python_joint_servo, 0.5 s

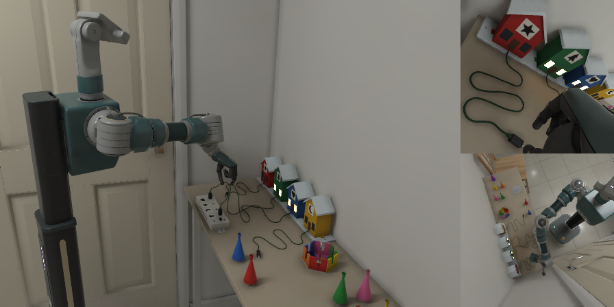R joints 83 -4 -113 63 -119 88 -69, 601 61 62, -10 -14 -99, 78 -63 1, 13, tips 15 27 125, 15 67 126, 7 44 74, -10 40 66, -21 39 59. Torso joints 710. Base. Camera -304 -1276 829, 53 77 -37, 83 -56 3
arm.servo_j([1.448, -0.072, -1.971, 1.094, -2.084, 1.540, -1.213])
arm.gripper.move(0.013)
arm.move_thumb(0.015, 0.027, 0.125)
arm.move_index(0.015, 0.067, 0.126)
arm.move_middle(0.007, 0.044, 0.074)
arm.move_ring(-0.010, 0.040, 0.066)
arm.move_little(-0.021, 0.039, 0.059)
torso.move(0.710)
base.move(0.000, 0.000, 0.000)

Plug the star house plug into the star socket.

arm.servo_j([1.428, -0.076, -1.963, 1.067, -2.099, 1.527, -1.242])
arm.move_thumb(0.015, 0.028, 0.125)
arm.move_index(0.015, 0.066, 0.126)
arm.move_middle(0.007, 0.044, 0.073)
arm.move_ring(-0.010, 0.041, 0.065)
